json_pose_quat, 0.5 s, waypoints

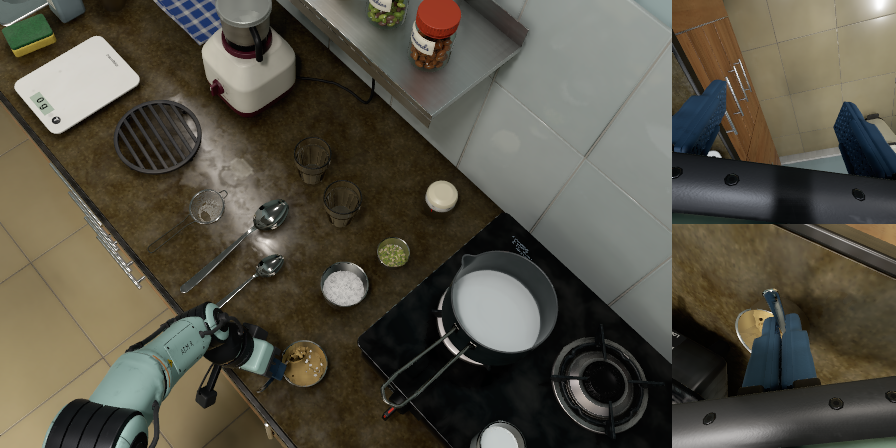R 222 -311 62, -3 -46 -89, 29 84 -45, 6. L 244 192 359, 0 0 -100, -36 93 0, 94. Camera -56 -373 1250, 43 -2 -90, 6 -100 5
{"right": {"position": [0.222, -0.311, 0.062], "rotation": [0.022, 0.146, 0.960, -0.237], "gripper": 0.006}, "left": {"position": [0.244, 0.192, 0.359], "rotation": [0.001, -0.181, 0.983, 0.000], "gripper": 0.094}}

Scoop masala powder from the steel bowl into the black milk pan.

{"right": {"position": [0.228, -0.311, 0.063], "rotation": [0.116, 0.401, 0.893, -0.170], "gripper": 0.000}}
